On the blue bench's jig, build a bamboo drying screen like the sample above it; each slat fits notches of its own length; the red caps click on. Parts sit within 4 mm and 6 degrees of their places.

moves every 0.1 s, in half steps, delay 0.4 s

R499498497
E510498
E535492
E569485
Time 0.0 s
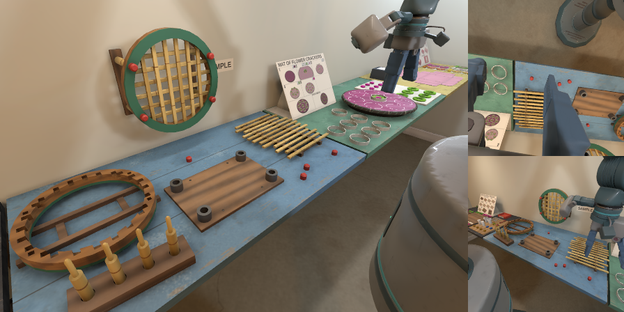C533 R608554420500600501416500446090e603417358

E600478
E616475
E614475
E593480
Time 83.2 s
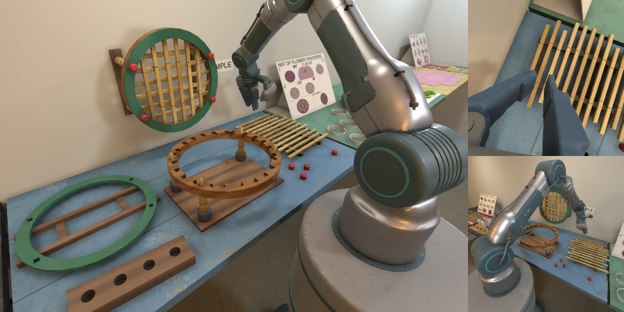C533 R521600508522589540572513432018e542492405

R500512500
hold
hold
hold
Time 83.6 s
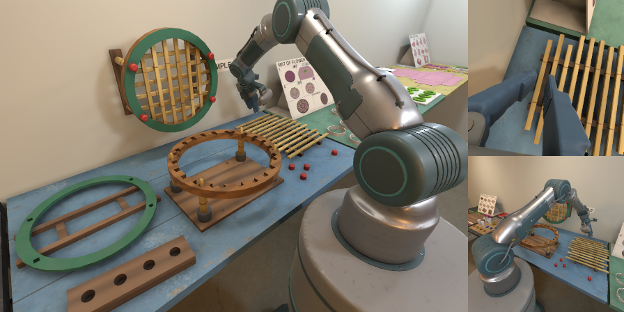C533 R524609521529586542567513427018e539508416

hold
hold
R500496497
R497496498
hold
R500496497
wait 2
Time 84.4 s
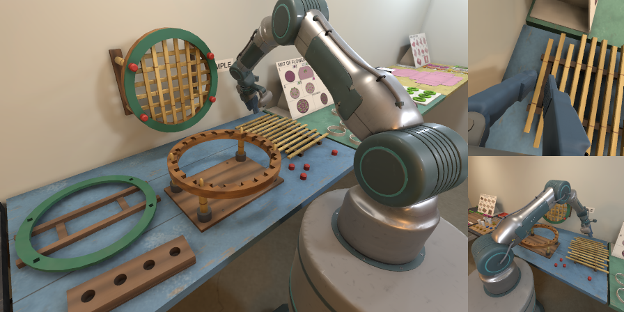C533 R524610521529586543568513428018e539509416

R503510502
R507524508
R507540508
R506546505
R502540501
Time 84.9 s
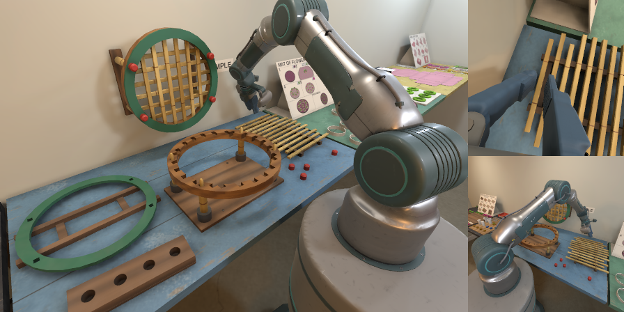C533 R523610521528586543568513428018e538509416

R500524500
R493512502
R491510505500500500500
R493512505
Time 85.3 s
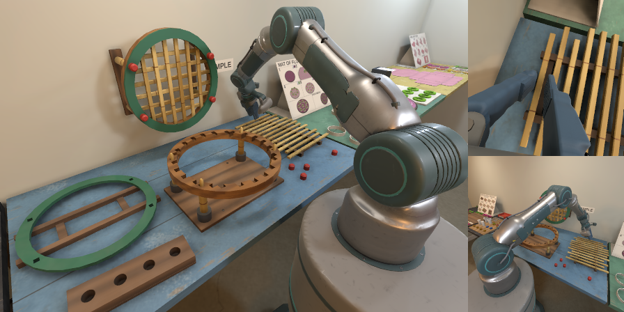C533 R525618523529586542568513427018e538515419

R498516503
hold
R500500497
hold
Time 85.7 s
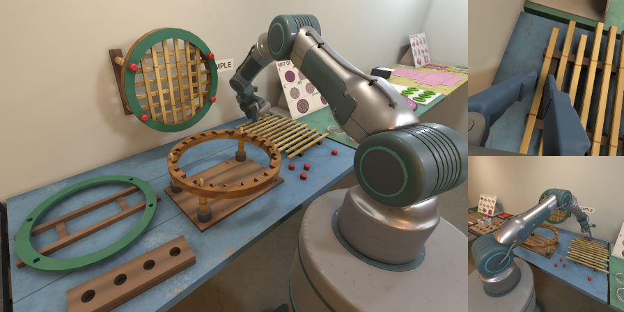C533 R523623525529586542568513428018e537519421

R500498497500500500482
hold
hold
hold
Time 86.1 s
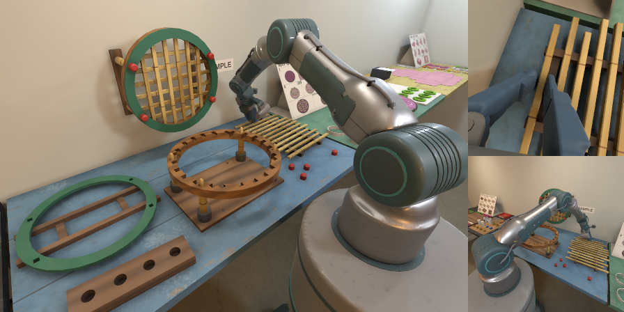C533 R523625525529586542568513428018e537521422

hold
hold
R500482497
R501466496
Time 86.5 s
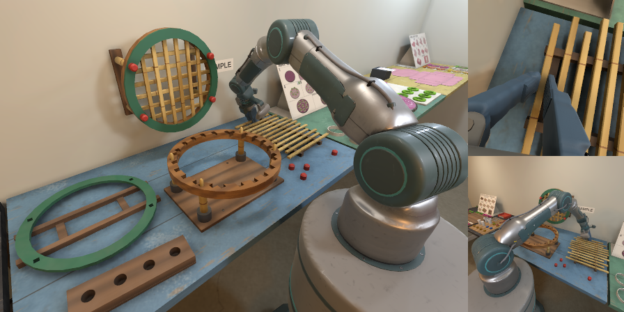C533 R523625525529586542568513428012e537521422

R498446486
R498434473
R492424445
R489420417498502499500
R488426396
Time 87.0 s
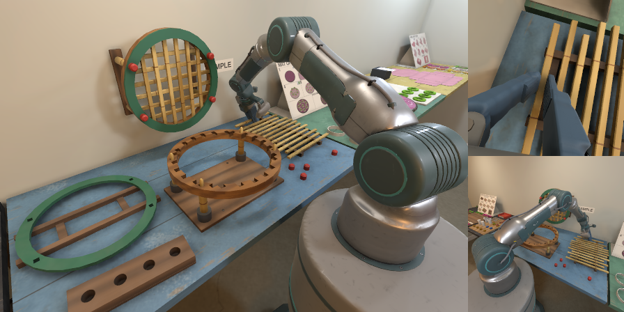C533 R523622525529586542568513428012e537519421

R488438386
R487448380498502499500
R487454378497504498500
R487460378
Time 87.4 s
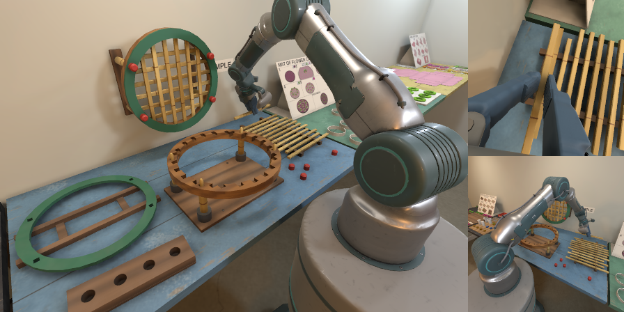C533 R522607514529586543568513428012e538503412

R487464376
R488468375498502499500
R487472373498504499500
R487474373
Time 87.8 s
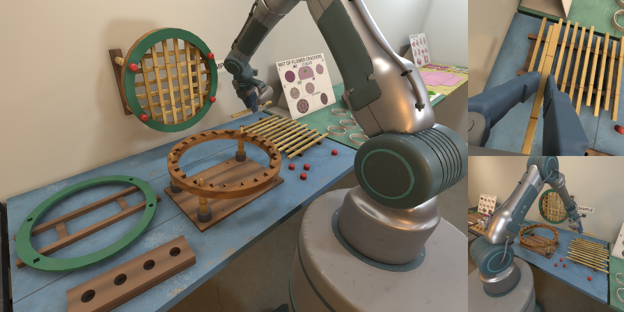C533 R519596490530586542567513427012e539484395

R486478374496502499500
R488480373
R488482373497504500500
R487486372
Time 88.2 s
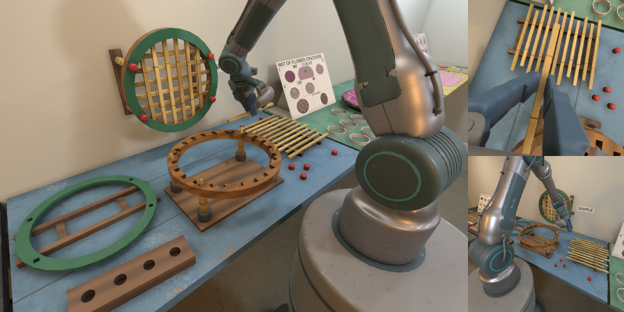C533 R517590467531586542566512426012e540472378

R486490372
R487496373497502498500
R487500373
R487508373
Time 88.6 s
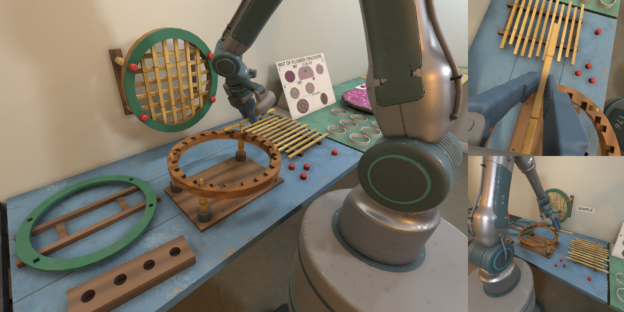C533 R514585436531586541565512425012e544464362

R488516379497502500500
R492530402
R494542431
R497540463497502500500
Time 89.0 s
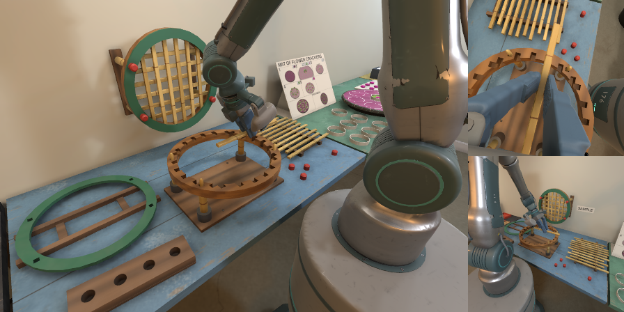C533 R512584412532586540565511424012e547460349

R501532486
hold
R503504500
hold
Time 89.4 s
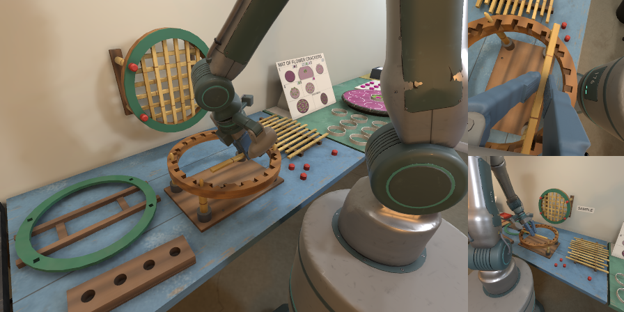C533 R509590388533586540564511424012e544460343

hold
hold
hold
hold
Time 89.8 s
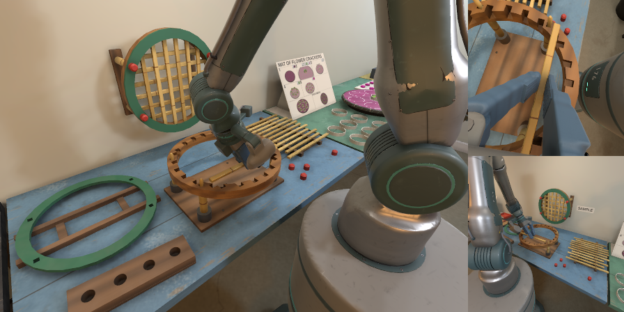C533 R509594386533586539564510423012e540462344

R504498501
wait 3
R502504497489500495500
R502512494481500489500
R501514496487500490500
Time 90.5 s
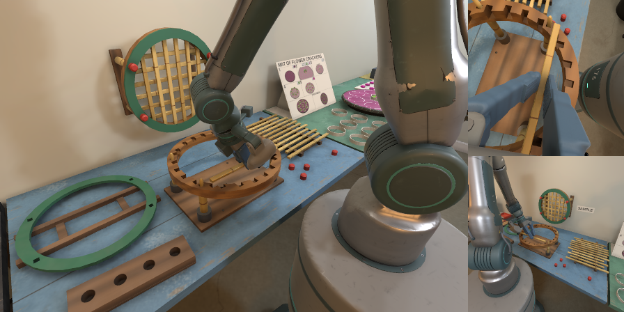C533 R509594387533586539564510423012e540462344

R503510497495500496500
R504508498
R504508498
R503512500
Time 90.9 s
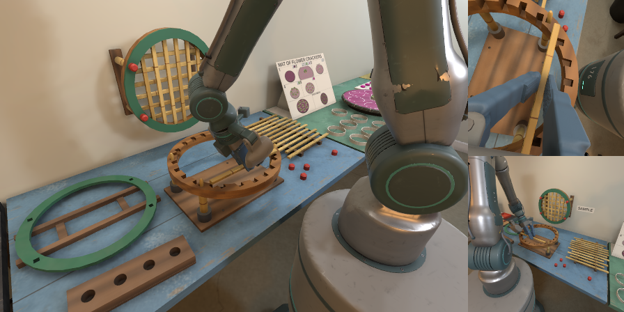C533 R509596386537587533564502423012e538463346

R503512500
R503514500
R503512500
R503506500
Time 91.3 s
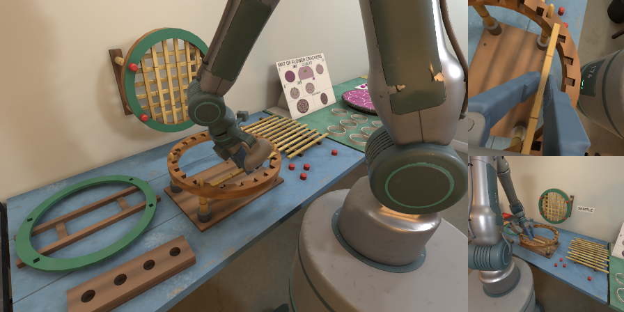C533 R509599386538587531564499423012e535464348

hold
hold
R501498498500500500510
R501498498500500500505
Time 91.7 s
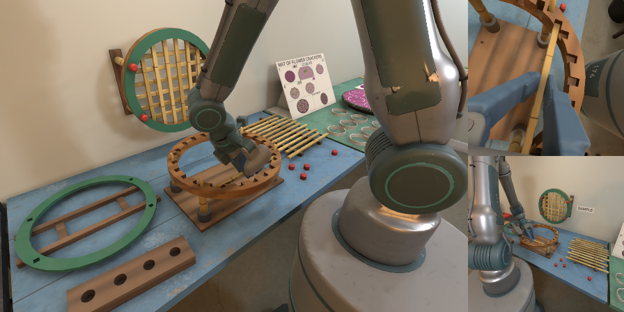C533 R509602386538587531564499423012e532465349

hold
hold
hold
hold
hold
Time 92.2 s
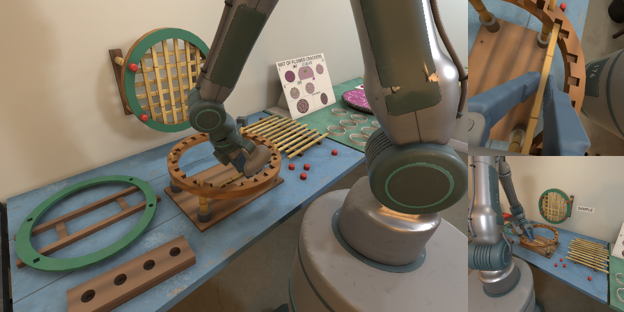C533 R509602386538587531564499423012e532465349

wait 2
R504496498
R505490497
R505476497
R506460499
R504448511
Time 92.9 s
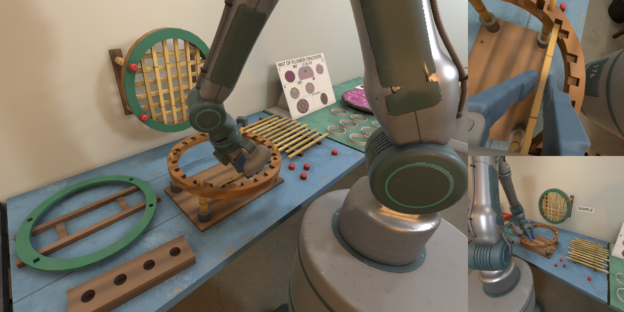C533 R509602386538587531564499423017e532465349

R505442528
R512450564
R516460597
R519472618
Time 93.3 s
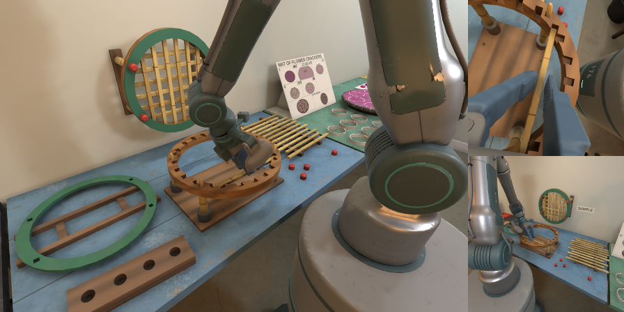C533 R510597385538587531564499423017e536463347

R521482624503498500500
R522492627503496500500
R520496626
R519500626
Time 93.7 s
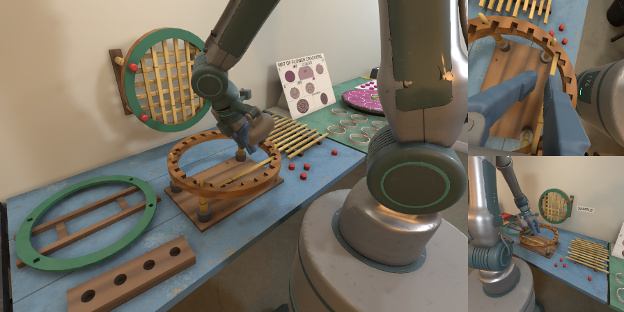C533 R511587398538587530564499423017e544461349

R520504628503498500500
R520508628503496500500
R521510626
R520512626
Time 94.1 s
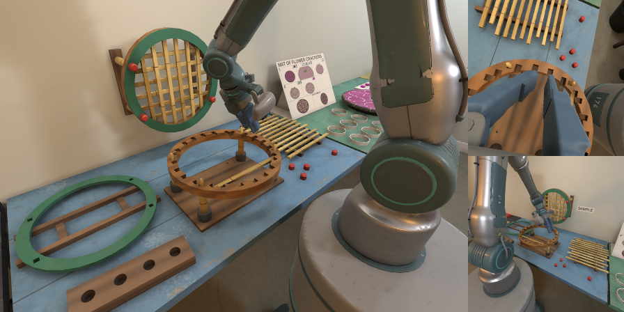C533 R515585426538587531565499424017e543464360

R520516626503498500500
R520520626503496500500
R518522625
R518526624
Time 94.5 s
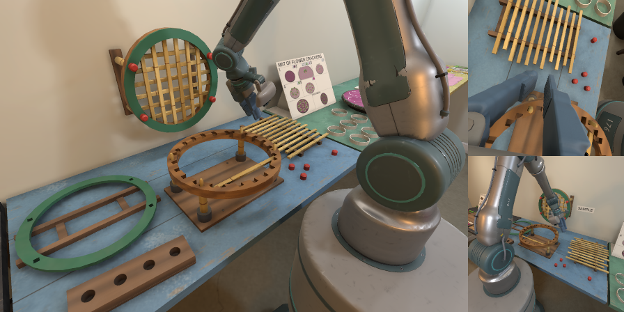C533 R518586450538587531566499425017e541470375

R518530624504498501500
R518538621504496501500
R517544615
R513554596
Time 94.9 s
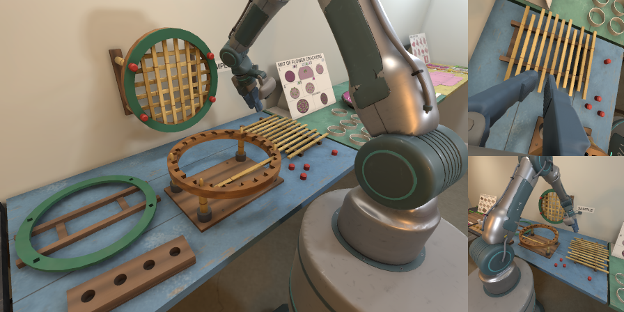C533 R522590477537587532567498425017e539481392

R509558570
R504550537
R500534511
R497516500
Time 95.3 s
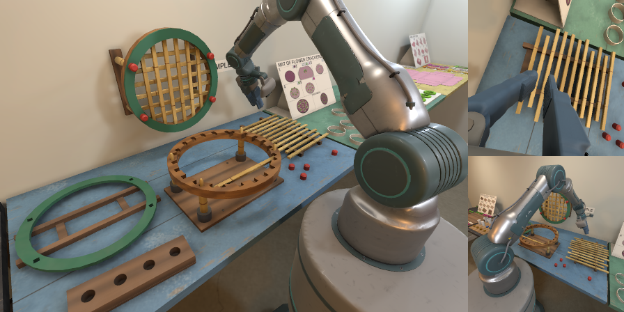C533 R526597504537587533568499426017e539498409

hold
hold
hold
hold
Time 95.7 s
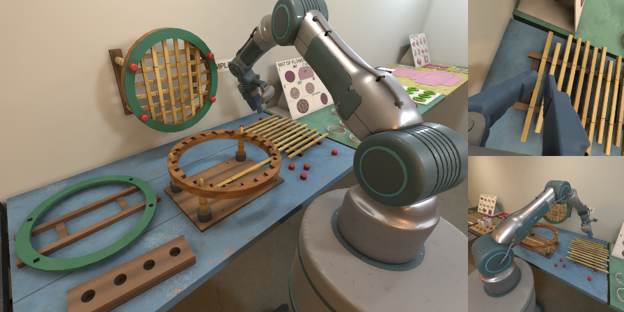C533 R528609517537587533568500426017e538510417

hold
R498498496
R497498494
hold
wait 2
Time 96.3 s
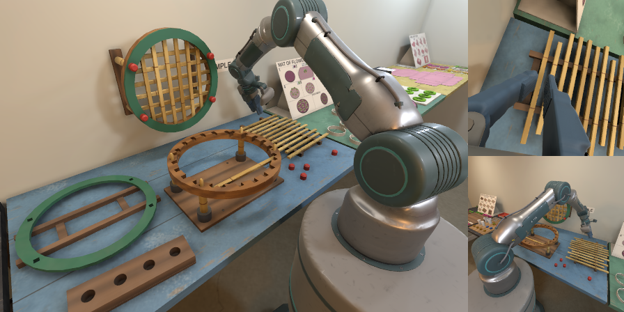C533 R528609517536587534568500427017e538510417

R506510503
R510524507
R510540507
R506546503
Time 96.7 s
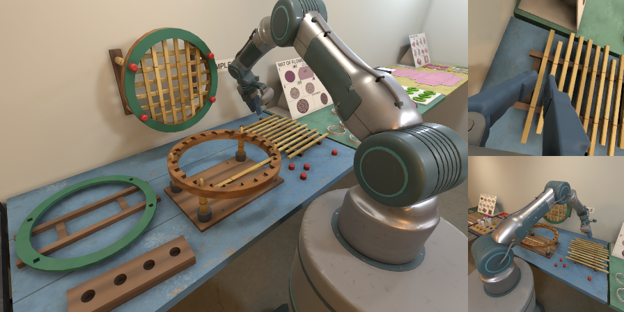C533 R527610517536587534568500427017e538510417

R503540500
R500524500
R497514500
R493510505
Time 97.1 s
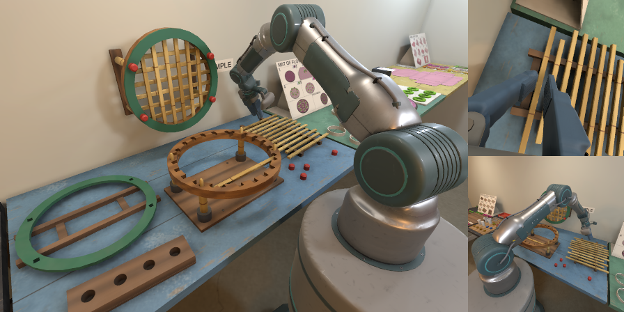C533 R529616518536587534568500427017e538514419

R494512503
R499516499
R500510497
hold
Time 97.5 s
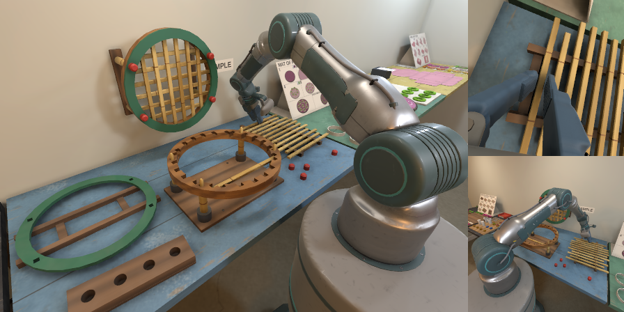C533 R529622519536587534568500427017e538518420

hold
R500496497500498500483
hold
hold
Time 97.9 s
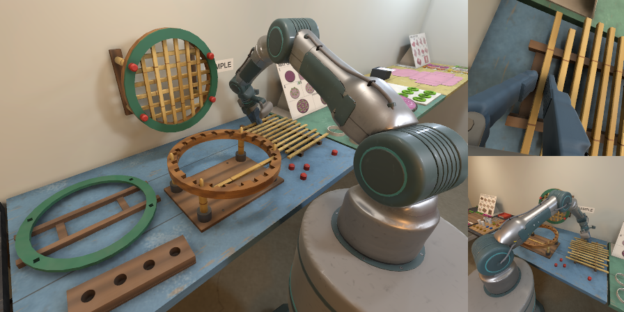C533 R528625520536587534568500427017e537521421

hold
hold
hold
R500484497
R498468496
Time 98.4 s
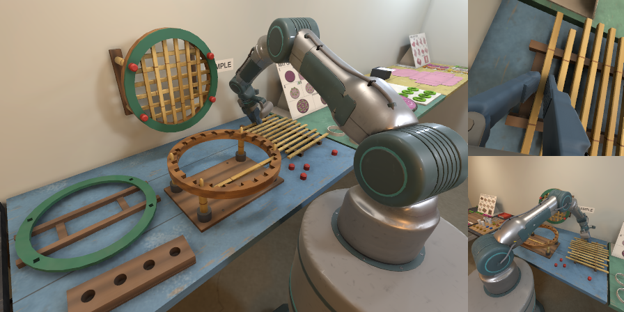C533 R528625520536587534569500427012e537521421

R498444487
R496430472
R490418444500502497500
R483418416
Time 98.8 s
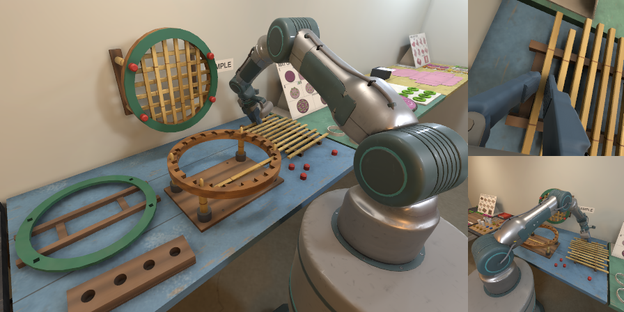C533 R528624520536587534569500427012e537520421

R476424396499502499500
R477436386
R475446382497504500500
R474452378
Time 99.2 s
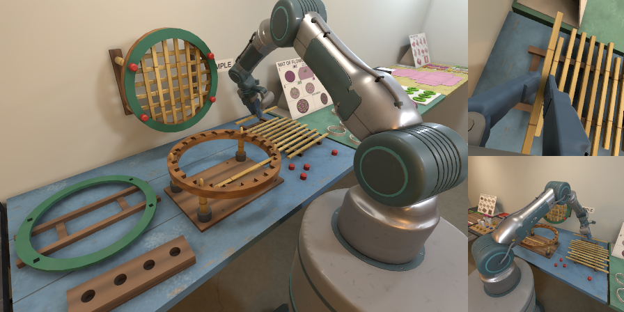C533 R527611514536587534568500427012e538508415

R474458377
R475464375497502497500
R476468374497504497500
R475472372
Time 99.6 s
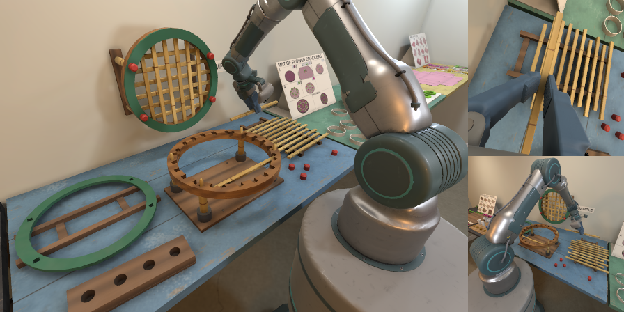C533 R522597490537586534568500426012e537488399

R474474373
R474478373496502499500
R474482373496504499500
R474486373
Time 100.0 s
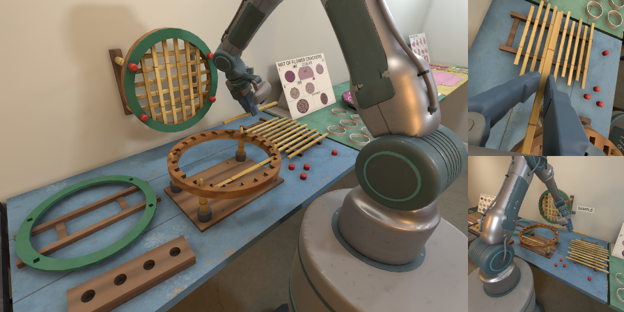C533 R517589464538586533566499425012e537475382

R474490371
R474496371497502500500
R474506374
R476516378497502500500
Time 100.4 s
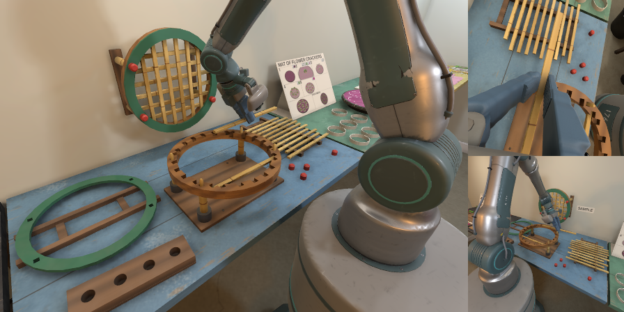C533 R512585440539586532566498425012e539467366

R481530399
R486540427497502500500
R493542462
R499534486
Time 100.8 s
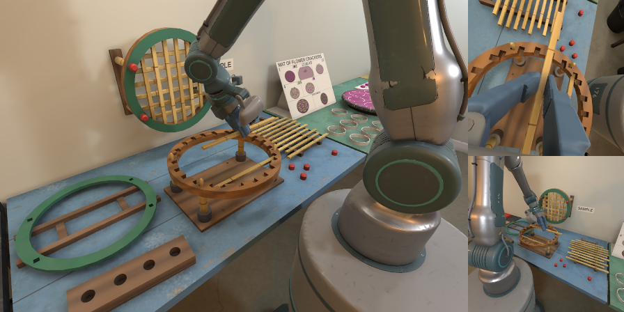C533 R506584410539586531565498424012e540463354

R503516497
R503502500500500500500
hold
hold
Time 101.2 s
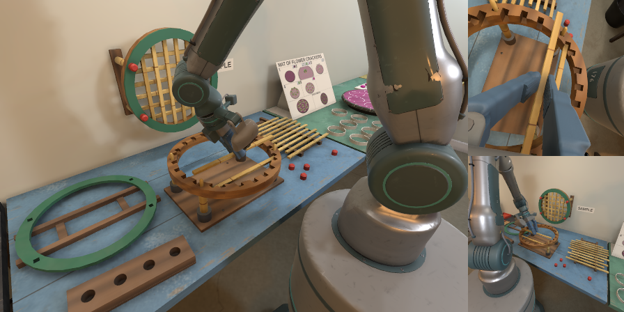C533 R502592394540586530564497423012e534465350

hold
hold
R504498501
hold
hold
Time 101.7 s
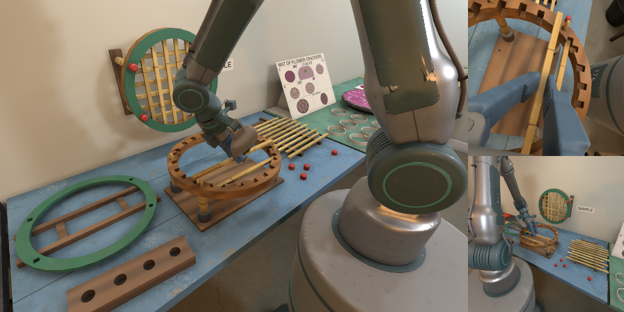C533 R502594393540586530564497423012e533465351

hold
R504506498497500500500
R503512497
R503512497
R501510498
R503510500
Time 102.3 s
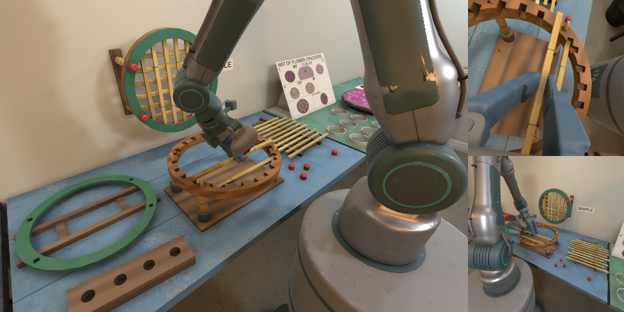C533 R503594394540586530564497423012e533465351

R503510500
R503510500
R501512498
R501512498
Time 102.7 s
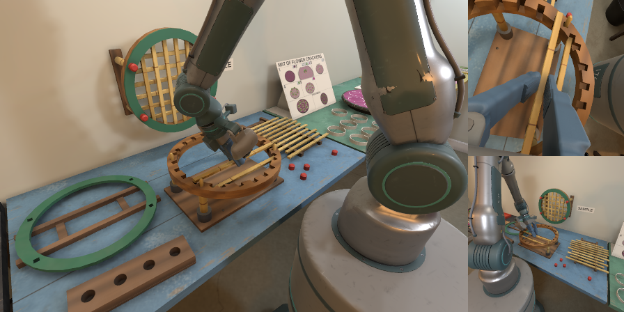C533 R503597393540587529564496423012e531466352

R503512500
R503506500
hold
hold
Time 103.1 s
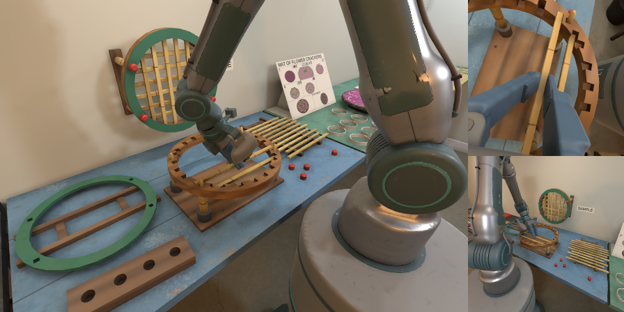C533 R503600393540587529564496423012e529468353

R503498500500500500510
R503498500500500500503
hold
R504494498
R505490497
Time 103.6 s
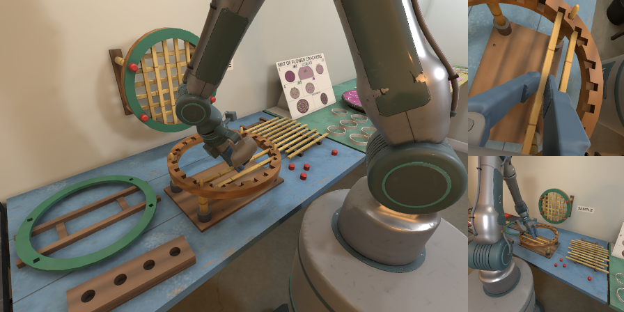C533 R503602393541587529564496423012e527468353

R503478497
R503464500
R505448504
R507436517
R515436544
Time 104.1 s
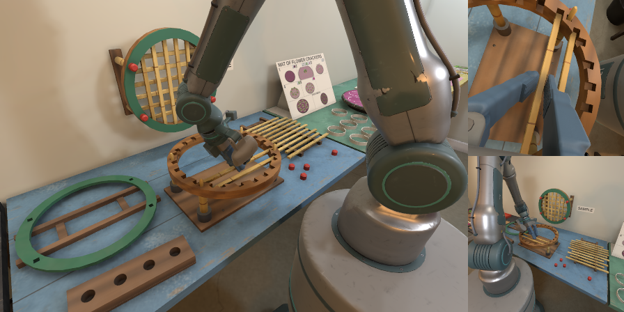C533 R503601393541587529564496423015e528468353

R522444575500500500500
R529460601
R532476613502498501503
R532490615
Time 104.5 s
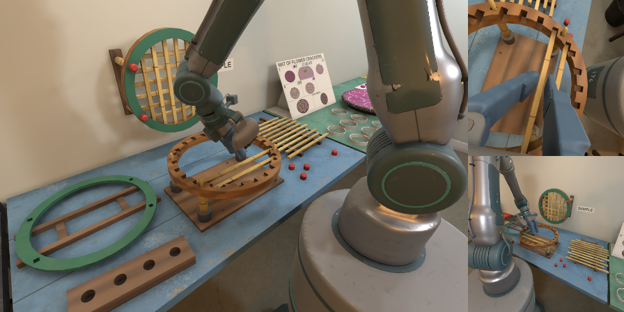C533 R504589396540587529564496423015e535464350

R532498615503498500500
R532506618504498498500
R532510618504496501500
R533514617
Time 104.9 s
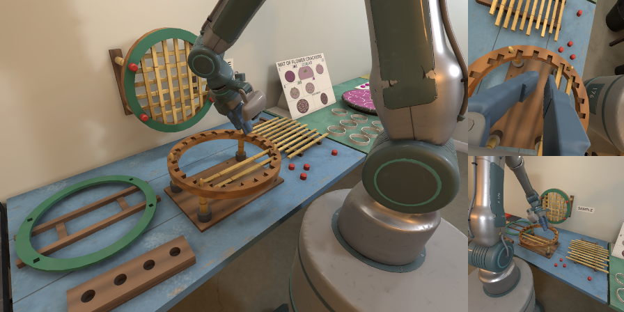C533 R509582418539588528564496424016e541463356

R532518617
R531522616503498500500
R531524616504496501500
R530526613
